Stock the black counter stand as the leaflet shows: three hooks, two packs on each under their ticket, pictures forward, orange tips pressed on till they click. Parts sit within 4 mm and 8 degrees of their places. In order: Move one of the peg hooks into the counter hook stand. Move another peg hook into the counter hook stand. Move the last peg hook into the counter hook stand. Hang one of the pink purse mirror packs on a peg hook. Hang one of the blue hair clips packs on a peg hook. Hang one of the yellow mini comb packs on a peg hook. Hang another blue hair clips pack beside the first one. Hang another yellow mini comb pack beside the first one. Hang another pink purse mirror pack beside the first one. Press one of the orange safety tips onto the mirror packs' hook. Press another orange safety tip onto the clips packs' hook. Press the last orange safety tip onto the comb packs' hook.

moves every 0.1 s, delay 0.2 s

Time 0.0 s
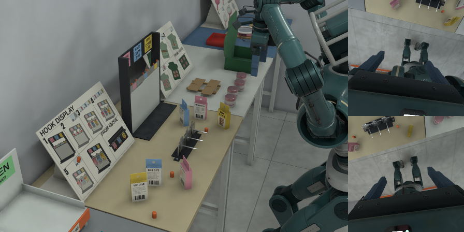C531 R584661641500600501540499592110e641620688 L571646574500600501540500592110e588623508

hold
B504498498
B515493492
B528486483
B540479476
B548475472
B551473471
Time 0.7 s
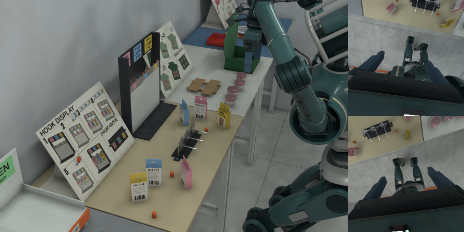C531 R579661653500600501544499590110e638620697 L563646586500600501544499590110e576623520

B548475472
B541479476
B531484482
B518491490
hold
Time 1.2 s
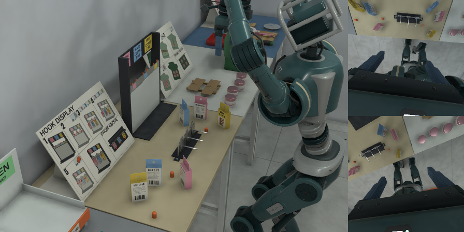C531 R568661683501600500552499585110e631620720 L546646618500600500552500585110e553623549

hold
hold
hold
hold
hold
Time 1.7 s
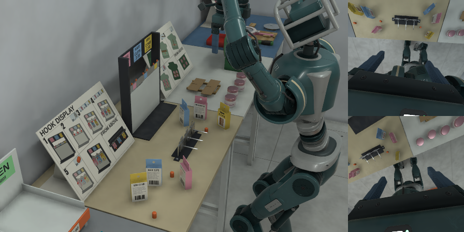C531 R568661684500600501552499585110e631620721 L546646619500600501553500585110e552623551

hold
R504504507 L497510499500500501460e493507497
R509509517 L494522499501499502460e486515493
R514515528500500501500 L490536498502498503460
R519519537 L486548497503497504460e480528483
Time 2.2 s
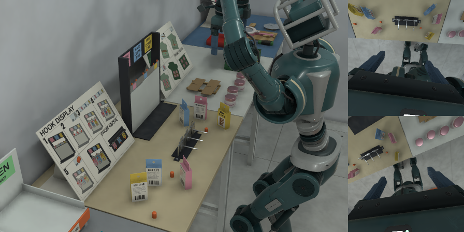C531 R570663687500600501552499585110e633621724 L544651618498600501552500585099e549627549

R523522543501500501500 L484556496503497505460
R524524545501500501500e535522528 L483559496503497505460
R525524546501500501500e536525525 L483560496503497505460
R526524546501500501500e536529524 L483560496503497505462
R525525547501500501500e535532522 L483560496503497505500
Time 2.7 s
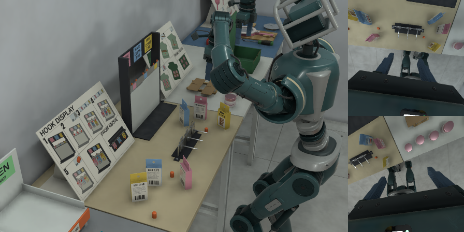C531 R581675710498600501552500585110e650632739 L535680617489599506547500588054e541642540

R524524547501500501500e534533518 L483559496503497505500
R524523545e532532514 L483560496503497506500
R522521539501500501500 L483560496503497506500e492534491
R516516530 L483560496503497506500e491538493
R510510519 L483559496503497506500e493538495
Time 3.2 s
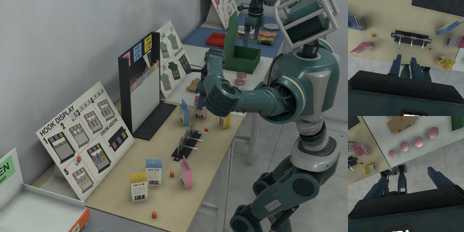C531 R596689735495600502552501585110e668650749 L525717614478597510541500591025e536659534

R505504509 L483556496502497506500e495530495
R501501503 L485551496502497505500e497525497
R500499501501501500500 L488538497502498504500e498519500
L491525498501498503500
L495512499
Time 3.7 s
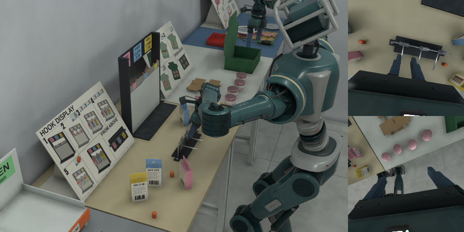C531 R597690739495600503552500585110e671654750 L518742612469594512537500593025e534674532

hold
hold
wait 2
L496509498
L493518497
L493523498e498511500
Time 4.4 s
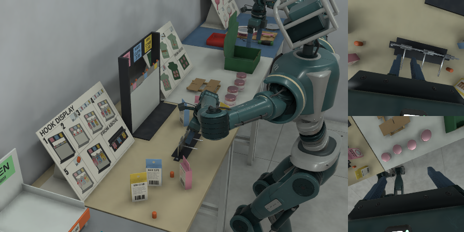C531 R597690739495600503553500585110e672654750 L516745612468594512536500593025e533676532

L496521501500501500474
L498513501
L499505500
hold
hold
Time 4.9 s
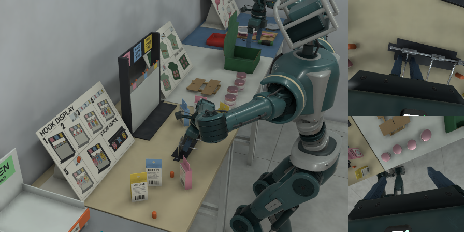C531 R597690739495600503553500585110e672654750 L513755612468594512537500593011e532679534

hold
L500498500
L500491500
L500483500
L500476500
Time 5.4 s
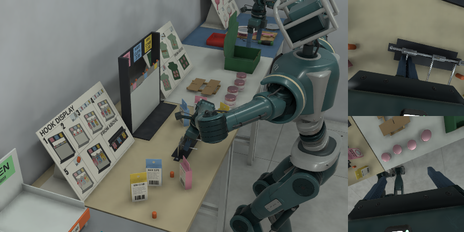C531 R597690739495600503553500585110e672654750 L513754612468594512537500593004e533679533

L498472502
L491468508
L482466516
L472465525500500501500
L465467531e482479530
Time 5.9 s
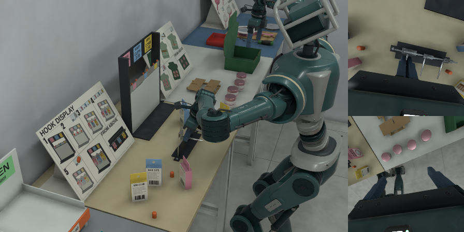C531 R597690739495600503553500585110e672654750 L511740614468594513537500593004e532675534

L462468533e483478533
L460468534e484480537
L461468534
L462468534
L461468534
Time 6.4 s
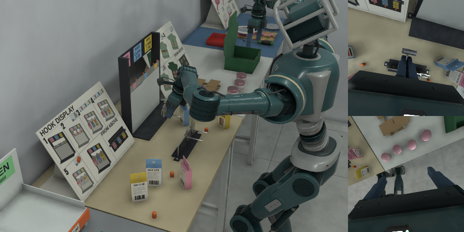C531 R597690739495600503553500585110e672654750 L492721631468594512537500593004e523664552

L461469534
L463470532
L466472530
L475479522
L483487514
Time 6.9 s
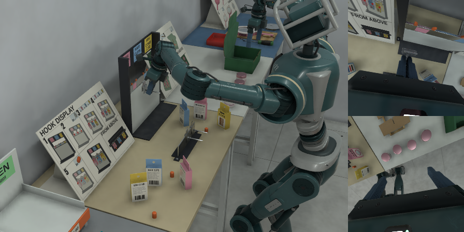C531 R597690739495600503553500585110e672654750 L472705649469594513537500593004e519659575

L491493506
hold
hold
hold
hold
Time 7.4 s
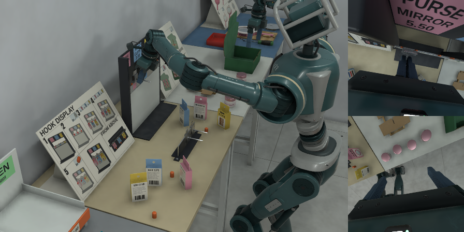C531 R597690739495600503553500585110e672654750 L466699654468594513537500593004e519658581

hold
L500501500
L499503502500499501500
L498505503
L499505503
L499505501500500501500
L499505501
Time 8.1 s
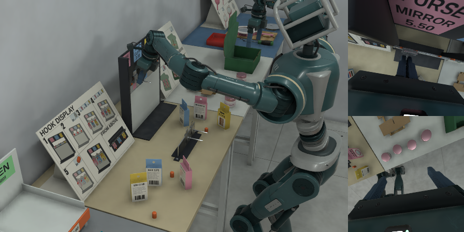C531 R597690739495600503553500585110e672654750 L465701655467594513536500593004e519658582

L498505500e500499501
L499505500
L500505500
L500505500
L500506500
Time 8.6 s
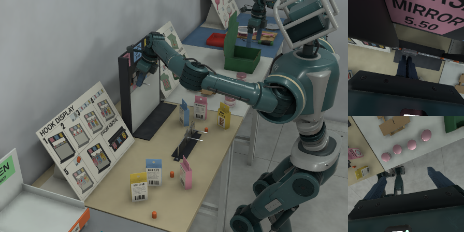C531 R597690739495600503553500585110e672654750 L465704655466593513536500593004e519659582

L500507500
L501508499
L501506500
L501506500
L501507500
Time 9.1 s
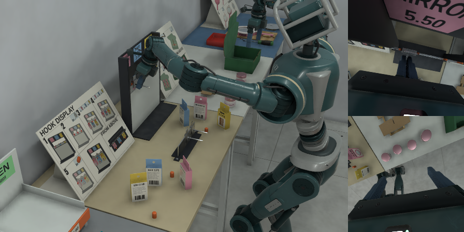C531 R597690739495600503553500585110e672654750 L464707655466593513536500593004e518660582

L501508500
L501508499
hold
hold
L501505499499500498500
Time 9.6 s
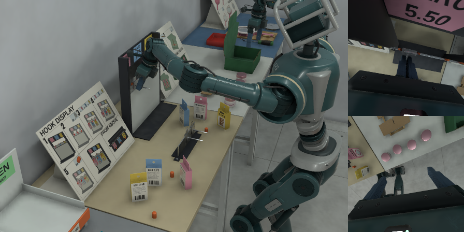C531 R597690739495600503553500585110e672654750 L464708655466593513536500593004e518661581

L501503500499500497500
L501503500499499497500
L501500500
hold
L500501500
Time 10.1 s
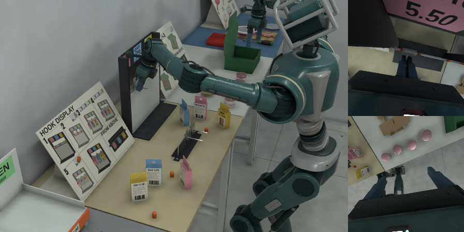C531 R597690739495600503553500585110e672654750 L464709655469594512536500593004e518661583

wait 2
L501501499499500500512
hold
L500500500
hold
L500498500500500500510
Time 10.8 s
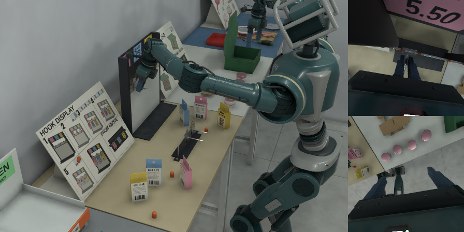C531 R597690739495600503553500585110e672654750 L465710655469594511536501593016e518661583

L503490499
L509482497
L525484490501501501500
L541492482
R500500499 L548507476
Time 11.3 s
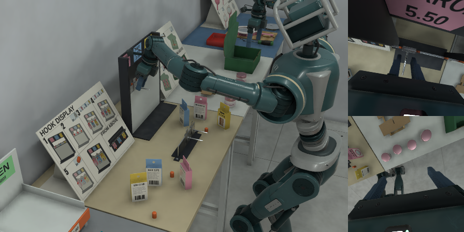C531 R597690739495600503553500585110e672654750 L468705654468594512536500593026e519658579

L550520473500500500500e506502460
L550527472e507505463
L551527472e507509467
L551528472e507511471
L550528472499500498500e507511473
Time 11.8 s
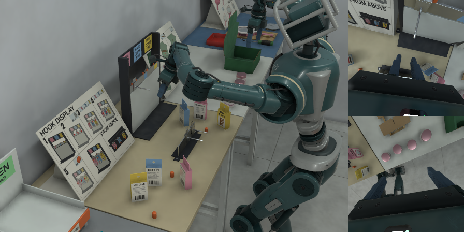C531 R597690739495600503553500585110e672654750 L496713639467593513537501593026e522660558

L548531473e507511477
L544535476
L532542483500500499500
L517547491
L507541496
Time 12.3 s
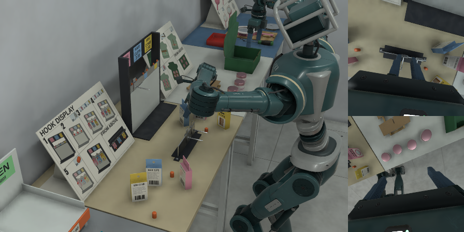C531 R597690739495600503553500585110e671654750 L518729627467594512537501593026e525667547

L503528499
L501513500
L500504500
hold
hold
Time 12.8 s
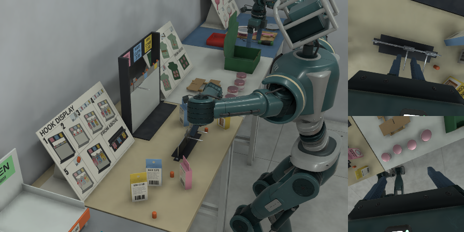C531 R597690739495600503553500585110e671654750 L521744626468594512537501593026e523673549

L498510501
L497519502e496504506
L497523503
L498521503501500500474
L499513501
hold
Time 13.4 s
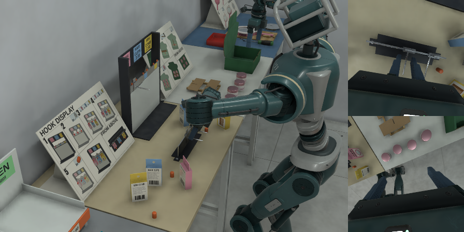C531 R597690739495600503553500585110e672654750 L520752627468594512536501593026e522676552

L500500500
hold
hold
L500498500
L500491500
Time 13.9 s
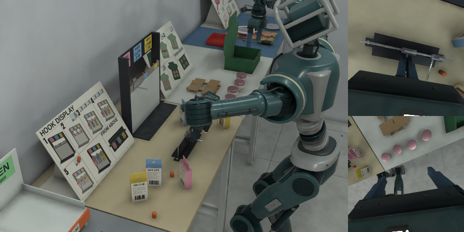C531 R597690739495600503553500585110e672654750 L520754627468594512536500593004e522676551

L500482500
L500475500
L498472502
L490468511
L482465522
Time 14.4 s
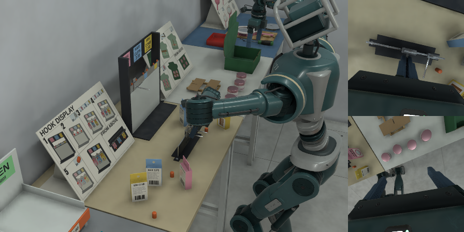C531 R597690739495600503553500585110e672654750 L520746627468594513537500593004e523672549

L474465532e494479526
L468467539500500501500e493479534
L466468542
L466468542
L466469542
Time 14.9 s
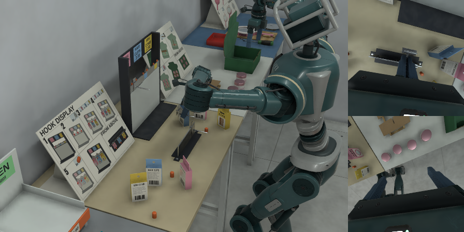C531 R597690739495600503553500585110e671654750 L507728642468594512536500593004e520663563

L467470542
L466469542
L466469541
L468470539501500502500
L470472537
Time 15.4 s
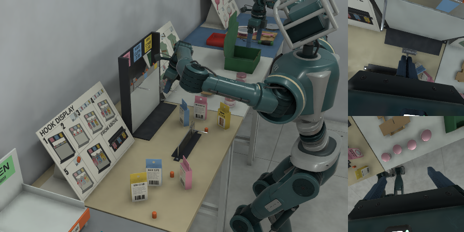C531 R597690739495600503553500585110e671654750 L489711665469594512537500593004e519658586

L477479528
L484487517
L491493508
hold
hold
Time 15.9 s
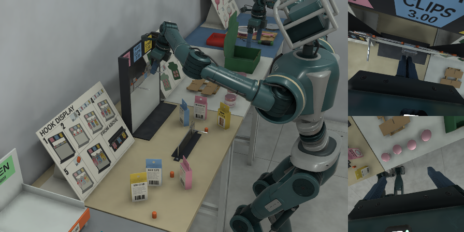C531 R597690739495600503553500585110e671654750 L477699680468594513537499593004e522657603

hold
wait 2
L499501500
L498502501499500499500
L497504502
L497504502499499499500
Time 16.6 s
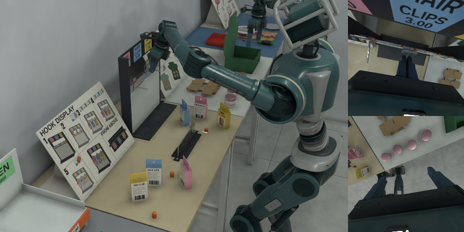C531 R597690739495600503553500585110e671654750 L477699680468594513537500593004e522657604

L497504501
L498505501
L498506501
L499506501
L499505500
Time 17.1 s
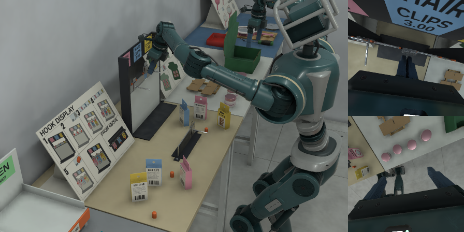C531 R597690739495600503553500585110e671654750 L475702681469594512536500593004e523659606

L499505500
L499505500
L500506500
L500506500
L500506500
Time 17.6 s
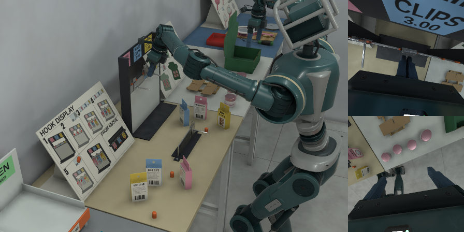C531 R597690739495600503553500585110e671654750 L475705681469594512536500593004e522660606

L500505500
L500505500
L500506500
L500506500e500499499
L500504500
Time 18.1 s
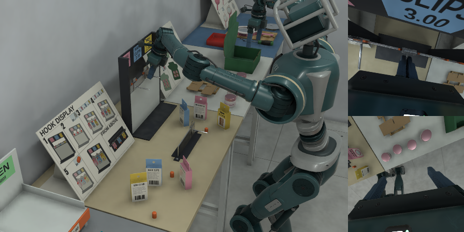C531 R597690739495600503553500585110e671654750 L475708681469594512536500593004e522662606

L500502500500500499500
hold
hold
L500500500500500500500
hold
